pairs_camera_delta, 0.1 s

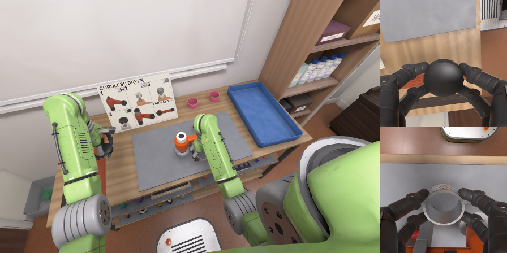R 60 141 793, 0 59 81, -93 29 -21, 40, tips 19 -28 146, 18 29 146, -18 29 146, -18 -28 146. L -355 95 649, 1 59 80, 12 80 -59, 40, tips 18 28 146, 18 -28 146, -18 -27 146, -18 28 146. Base. Head -17 53. Camera 832, 0 -59 -80

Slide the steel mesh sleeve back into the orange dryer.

R: position x=-16 y=-32 z=-33 rotation rx=-0.4 ry=+0.1 rz=-0.1 grip=-15 thumb thumb_x=+0 thumb_y=+13 thumb_z=-4 index index_x=+0 index_y=-19 index_z=-6 middle middle_x=+0 middle_y=-19 middle_z=-6 ring ring_x=+0 ring_y=+19 ring_z=-5 | L: position x=+0 y=+0 z=+0 grip=-15 thumb thumb_x=-1 thumb_y=-25 thumb_z=-9 index index_x=+3 index_y=+38 index_z=-18 middle middle_x=+3 middle_y=+34 middle_z=-15 ring ring_x=+3 ring_y=-36 ring_z=-16 | base forward=+0 left=+0 turn_left=+0.0
